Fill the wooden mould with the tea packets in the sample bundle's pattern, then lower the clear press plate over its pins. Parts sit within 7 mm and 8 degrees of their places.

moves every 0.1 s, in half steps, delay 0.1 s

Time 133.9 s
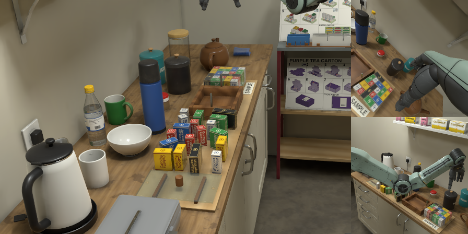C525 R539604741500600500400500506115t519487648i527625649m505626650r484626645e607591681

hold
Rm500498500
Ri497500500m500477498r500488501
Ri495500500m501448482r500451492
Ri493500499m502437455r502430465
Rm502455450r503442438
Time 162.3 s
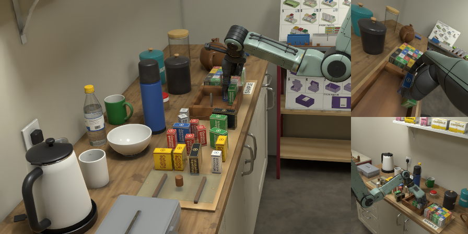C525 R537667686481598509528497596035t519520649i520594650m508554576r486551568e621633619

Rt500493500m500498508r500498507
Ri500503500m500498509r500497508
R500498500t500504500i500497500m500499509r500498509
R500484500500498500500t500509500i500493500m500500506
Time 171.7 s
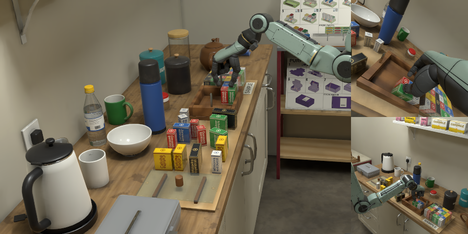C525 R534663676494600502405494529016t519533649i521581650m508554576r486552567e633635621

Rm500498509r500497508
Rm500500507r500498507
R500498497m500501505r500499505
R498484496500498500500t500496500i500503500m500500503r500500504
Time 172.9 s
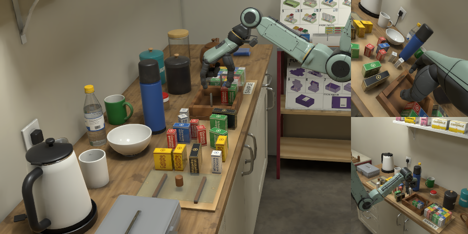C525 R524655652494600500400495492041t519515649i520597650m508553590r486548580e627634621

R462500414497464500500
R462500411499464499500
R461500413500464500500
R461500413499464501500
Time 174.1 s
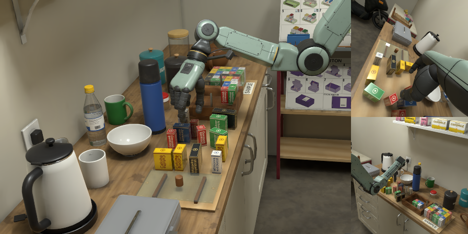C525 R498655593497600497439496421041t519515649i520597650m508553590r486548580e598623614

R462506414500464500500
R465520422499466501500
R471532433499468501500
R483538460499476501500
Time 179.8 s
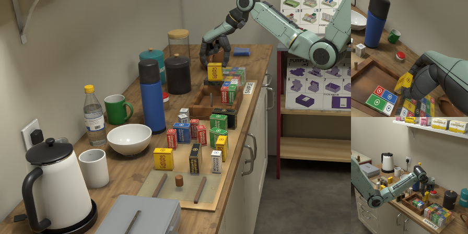C525 R527648692496600501404496527032t519521649i520590650m508554576r486552568e618628636

R501506499500502500500
R501512499
R501520499
R500528500
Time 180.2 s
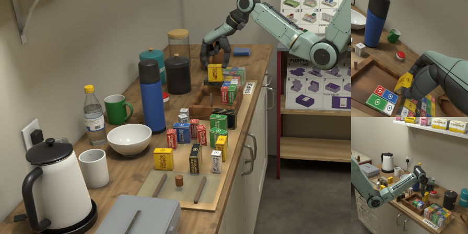C525 R527650692496600501404496528032t519521649i520590650m508554576r486552568e618628636

R500530500
R503530500
R503532500
R501532499
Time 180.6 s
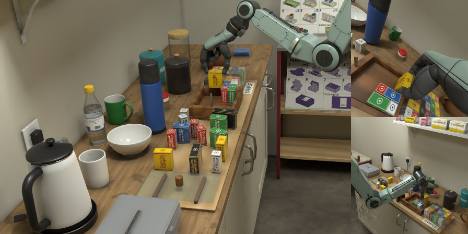C525 R527656692497600501404496528032t519521649i520590650m508554576r486552568e620629634

R503526500
R503520503499500501500t501506499i501494499
R501512501t500502500i500498500
R500508500t500499500i500501500
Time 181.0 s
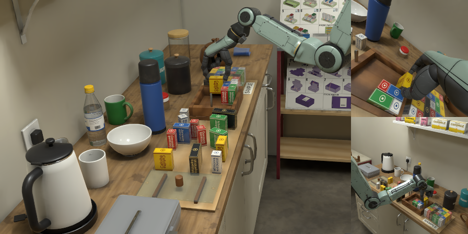C525 R528662692496600501404496528032t520521649i520590650m508554576r486552568e622630633

hold
Rt500499500i500501500
Rt500499500i500501500
Rt500497500i500503500
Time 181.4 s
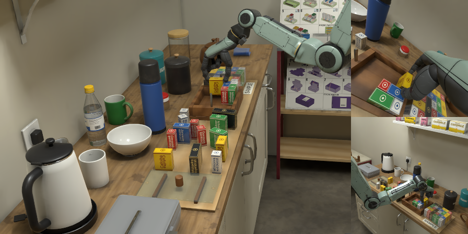C525 R527663692496600501404496528034t519520649i519592650m508554576r486552568e622630633

Rt500492500i500507500m500499504r500498503
Rt500490500i500507500m500499508r500497507
Rm500498509r500497508
Rt500497500m500500507r500499507
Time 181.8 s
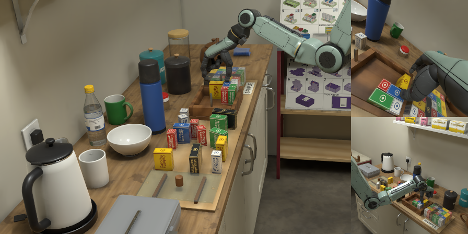C525 R527663692496600501404496528041t519515649i519597650m508553579r486551570e622630633

Rt500501500m500500505r500500505
R501496499t500503500i500499500m500501504
R501482496500502500500r500500502
R499468486t500506500i500495500m500500499r500500499
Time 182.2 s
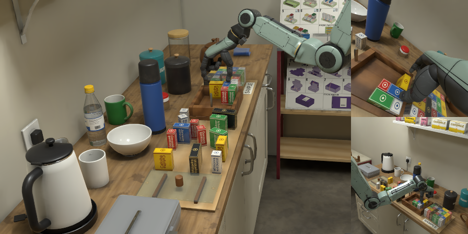C525 R528663692496600501404496528046t519511649i519600650m508552589r486549579e622630633

R495464455500504500500t501508500i501492500m500499496r500500496
R495470422501506499500t500501500i500499500m499500500r500500501
R494482403501506499500m500500502
R492492393500506500500
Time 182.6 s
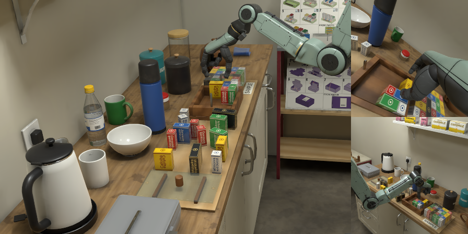C525 R527656683496600501405496531036t520518649i520594650m508552587r486549577e623632629

R492498393500506500500
R492500396499506499500
R492502396497506500500
R494502394499506499500
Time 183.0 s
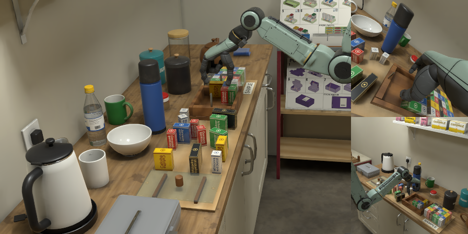C525 R525655659496600502407496536041t519515649i519597650m508552590r486549580e628635618

R492500393500506500500
R491504394500506500500
R493518401497506500500
R495534414497506500500
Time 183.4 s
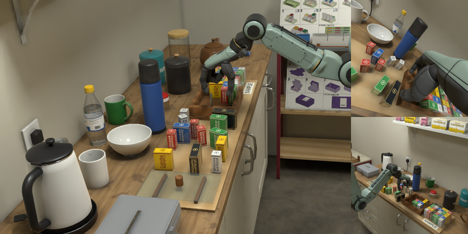C525 R524655635496600503409496541041t519515649i519597650m508552590r486549580e632636611

R496540448
R499538477500502500500
R500524494
hold
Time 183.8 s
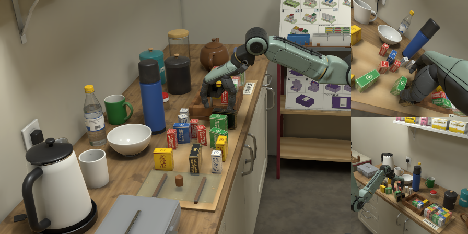C525 R523663622497600503410496544041t519515649i519597650m508552590r486549580e635636608

hold
hold
R500512500
R499524501
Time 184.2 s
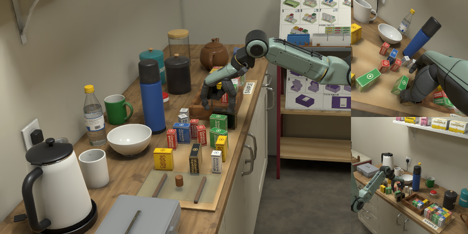C525 R523664622497600502410496544041t519515649i519597650m508552590r486549580e635636608

R499528501
R500526500t500502500i500498500
R500518500t500505500i500495500
R500508500499500501500t500505500
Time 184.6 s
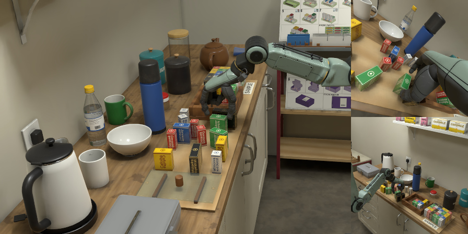C525 R523670623497600502410496544041t519515649i519597650m508552590r486549580e637637608

Rt500505500i500495500
Rt500504500i500494500
Rt500499500i500494500
Rt500502499i500496499m500500499r500500499
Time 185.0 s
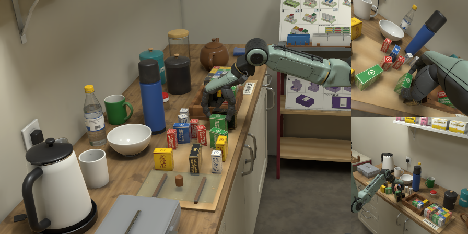C525 R523671623496600502410496544033t519520649i519591650m508552590r486549580e637637608

Rt501507499i501494499m500500497r500500496
Rt501510499m500500496
R500498500i501493499m500500496r500500496
R500482500m500500496r500500497
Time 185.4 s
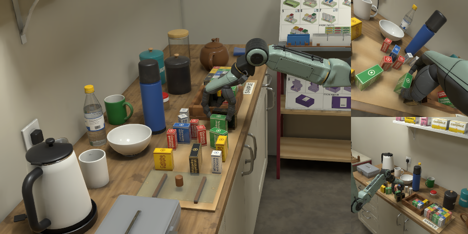C525 R523671623496600502410496544032t520520648i520590650m508552587r486549577e637637608

R500462500i501492499m500500496r500500497
R499436504500498500500m500500496r500501497
R499414510500494500500
R501404523499494499500m500500496r500501497
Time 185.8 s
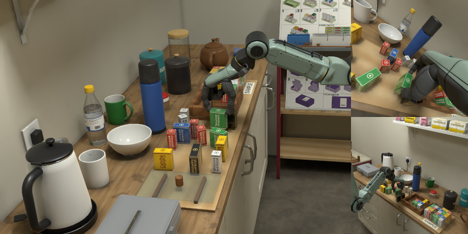C525 R523663623496600502410496544032t520520648i520589650m508552582r486549573e635636609

R502408540500494497500
R500426565501494499500m500501497r500501497
R501450588500494500500
R503474600500492500500
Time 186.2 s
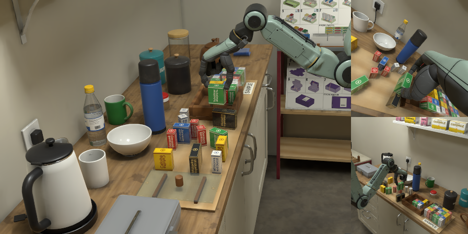C525 R523644632496600502408496539032t520520648i520589650m508553577r486550570e626635612

R503492603500494500500m500501499r500501499
R503498603500494500500
R505500605501494499500
R503500606501494499500
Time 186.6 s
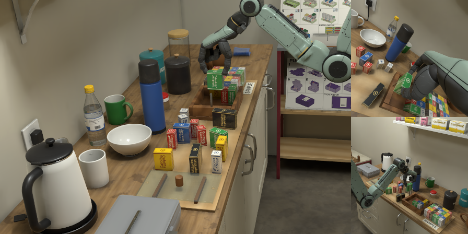C525 R524641654496600501406496534033t520520648i520589650m508554576r486552568e621633620

R503502603501494501500
R505512599501496501500
R504524588500496500500
R501530555501496501500
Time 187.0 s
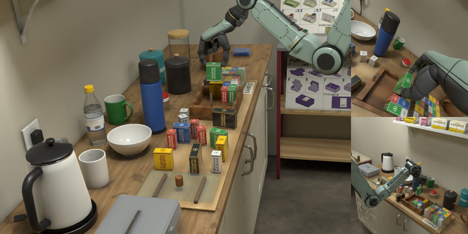C525 R525642677496600501405496530033t520520648i520589650m508554576r486552568e618630630

R501532525
R500520506
R501506499
R501500499500500500500
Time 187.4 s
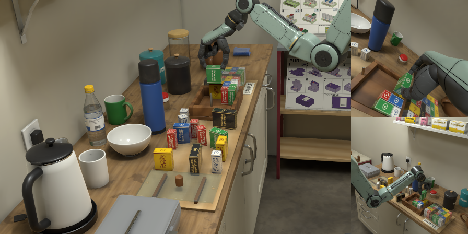C525 R525648686496600501404496528033t520520648i520589650m508554576r486552568e618629633

R500500500
hold
R499506499
R500512497
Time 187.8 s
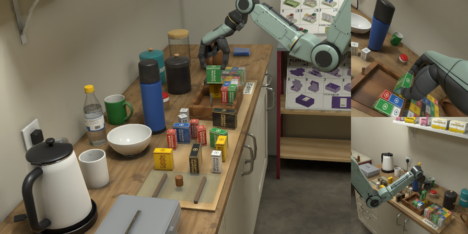C525 R525648686496600501404496528033t520520648i520589650m508554576r486552568e618629633

R501520499500498500500
R500528500
R501532501
R503530503
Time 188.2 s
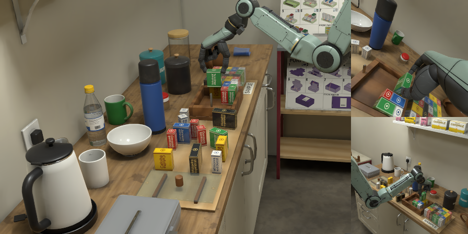C525 R525652685496600500404496527033t520520648i520589650m508554576r486552568e619630632

R501530501
R501530499
R503528500
R504522501t500506499i500494499
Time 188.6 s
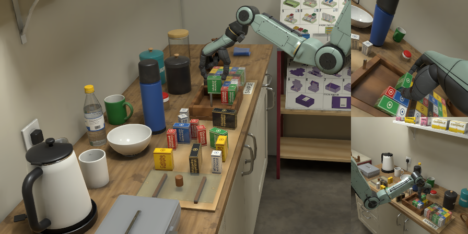C525 R525659685496600500404496527033t520520648i520589650m508554576r486552568e621631631

R501512501t500502500i500498500
R500506500t500499500i500501500
R500502500
Rt500499500i500501500
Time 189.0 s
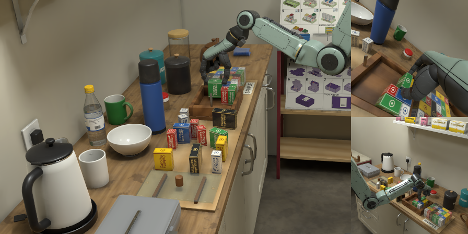C525 R525663686496600501404496527034t520519649i519590650m508554576r486552568e622631630

Rt500499500i500501500
Rt500497500i500503500
Rt500494500i500507500m500499504r500499503
Rt500494500i500508500m500500507r500499506
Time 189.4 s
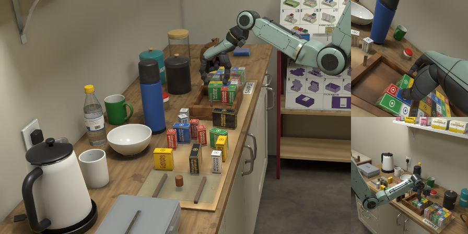C525 R526663686496600501404496527037t520518649i519592650m508554576r486552568e622631630

Rt500497500m500500507r500499506
Rt500499500i500502500m500500507r500499506
R500498500t500504500i500498500m500499507r500498507
R500484497500504500500t500507500i500494500
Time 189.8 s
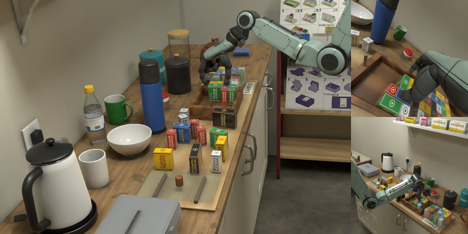C525 R526663686496600501404496527045t520512649i519600650m508553584r486550575e622631630

R495468490500510500500t500510500i500491500
R480460466500518500500t500511500i500490500
R463462439500526500500t500510500
R452476419501532499500t500502500i500494500
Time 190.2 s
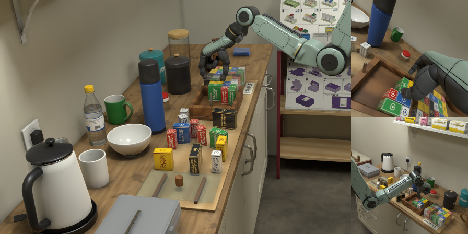C525 R524657682496600501406496535030t520522649i519591650m508553589r486549580e621631629

R448488409501534499500t500502500i500495500
R448496409500534500500t500500499r500500499
R446500410500534500500t501506499i501494499m500500498r500500497
R446500410500534500500t500501500i500499500m500500501r500499500
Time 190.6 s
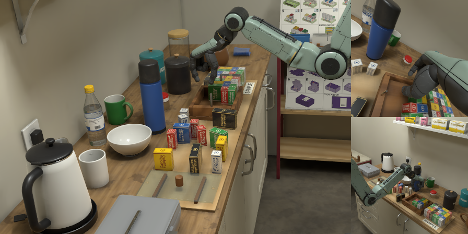C525 R513654664497600502418496557023t519527648i520584650m508553589r486549580e616631621

R448500409500534500500i500498499m499500500r500500501
R448502409500534500500i500502500m500500501
R448506412500534500500
R452522419500534500500
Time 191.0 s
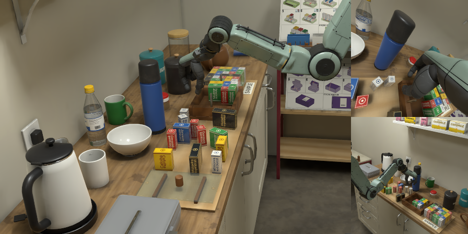C525 R501654644498600503437496577020t520528648i520582649m508552589r486548580e606627613

R461540432500530500500
R477546460500522500500
R491538483499514501500
R500520497499506501500
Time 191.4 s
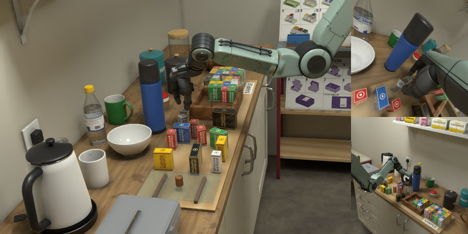C525 R493660630499600504454496589021t520528648i520583650m508553589r486549580e596622605

R501506501
hold
hold
R499512501499500499500
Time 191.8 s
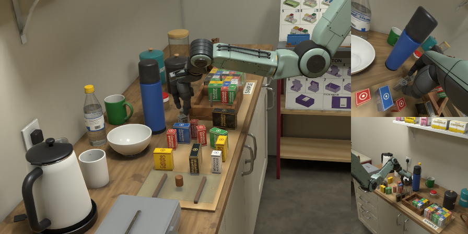C525 R493664629498600504458496591021t520528648i520583650m508553589r486549580e595621605

R499524501
R499528501
R501526501t500501500i499500500
R501518501t500505500i500496500
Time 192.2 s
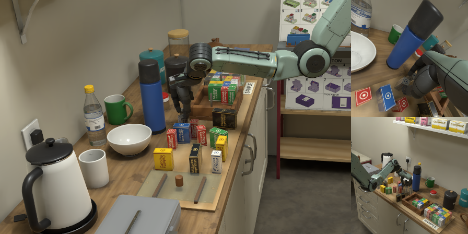C525 R492668629499600503458497591021t520528648i520583650m508553589r486549580e595621605

R500510500
Rt500504500
R500500500t500503500i501496500
Rt499503500i500496500
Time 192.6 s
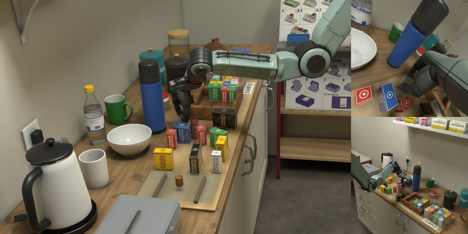C525 R492671629499600503458497591015t520533648i520580650m508553589r486549580e596622605

Rt500503500i500496500
Rt500501500i500499500
Rt501505499i501496499m500500498r500500498
R500498500t501507498i501494498m500499496r500500496
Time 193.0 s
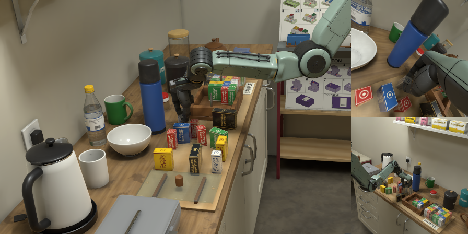C525 R492671629499600503458497591012t519534649i521578650m508553589r486549580e596622605

R500482500
R500462500t501507498i501493498m500500496r500500496
R500436500m500500496r500500497
R503416503500498500500m500500496r500500497
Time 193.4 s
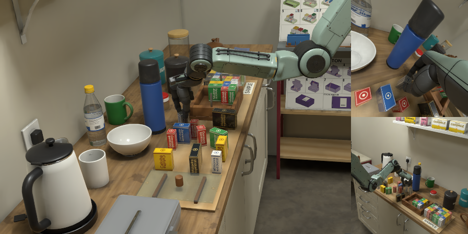C525 R492667629499600503458497591010t520535648i521577650m508552585r486549575e595622605

R512416516500488500500m500500496r500501497
R524430536501476499500
R538456556501468499500m500500496r500501497
R547480570499466499500
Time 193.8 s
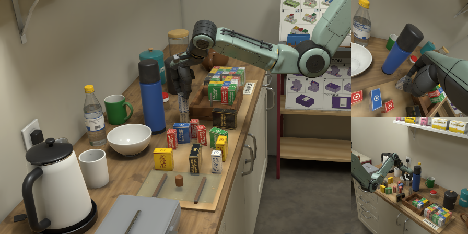C525 R495650633498600503449496586010t520535648i521577650m509552580r486550571e597622607

R553494575499464499500m500501497r500501497
R553498575500464500500
R553500575500464500500
R553500575500464500500
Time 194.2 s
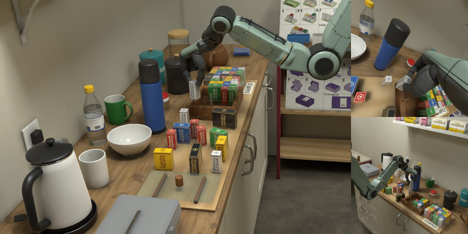C525 R506647649498600502428497569011t520535648i521577650m509553576r486551568e608628616

R552500574500464500500
R552500574500464500500
R550502573500466500500
R547504567500470500500
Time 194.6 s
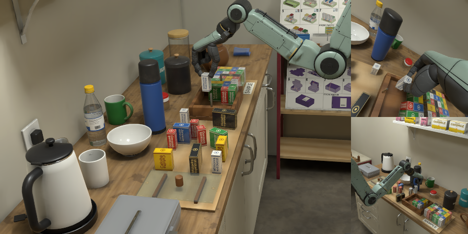C525 R516647663497600502413497549011t520535648i521577650m509553576r486551568e617631623

R535504551500476500500
R524506533500484500500
R511504515
R503502503501498499500
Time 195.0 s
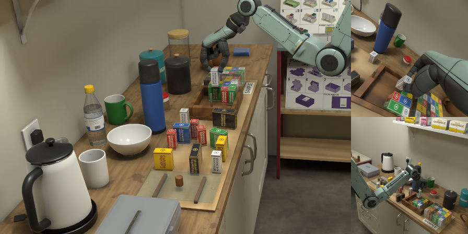C525 R525648676496600501405496530011t520535648i521577650m509553576r486551568e621631628

hold
hold
R501504501499502501500
R501512501500504503500
